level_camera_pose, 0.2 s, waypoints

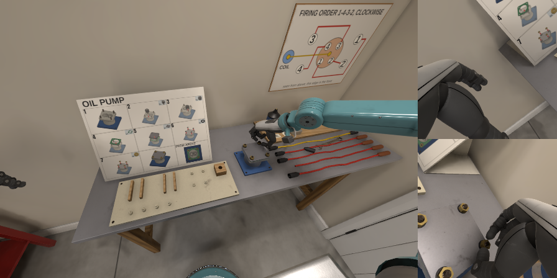R 210 421 403, 1 100 -1, -63 1 78, 8, tips 18 30 106, 18 64 108, 6 43 74. L -473 330 116, 0 100 0, 25 0 -97, 96, tips 15 12 123, 21 -106 124, 4 -106 125. Base. Head -14 44. Camera 481, 0 70 71, 100 0 0
R553605351501600499437501578008t500500500i500500500m500500500 L382583279500600500525500403096t500500500i500500500m500500500 B500500500 E500500

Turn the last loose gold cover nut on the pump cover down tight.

R552605351501600500418501557008i499501500
